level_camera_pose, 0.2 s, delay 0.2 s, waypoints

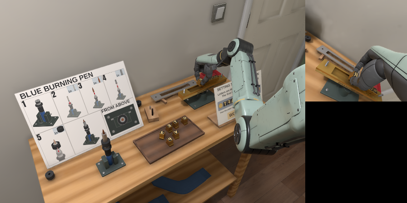R 209 586 867, -8 99 12, -48 -15 86, 4, tips 19 40 148, 22 73 150, 8 54 75, -14 52 68. Base. Camera 1532, -1 63 77, 100 2 0
R552646467492599512452485586004t500500500i500500500m500500500r500500500 B500500500

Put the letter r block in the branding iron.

R553649466492599513454485587000t503514495i502486495m500499500
